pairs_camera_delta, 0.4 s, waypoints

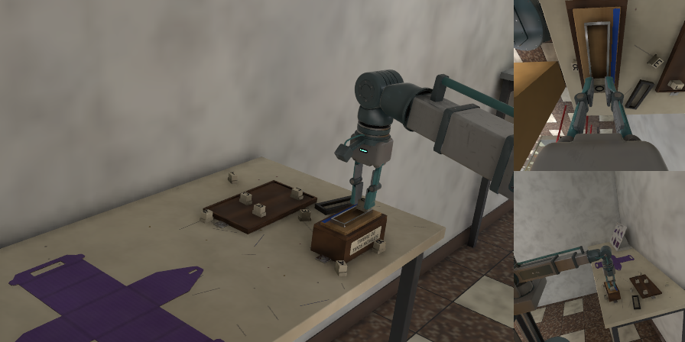R 214 55 1386, -8 92 38, -76 -30 58, 18. Base. Camera 659, 8 -92 -38

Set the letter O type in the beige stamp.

position x=+2 y=+5 z=+4 grip=-6 | base forward=-1 left=+0 turn_left=+0.0
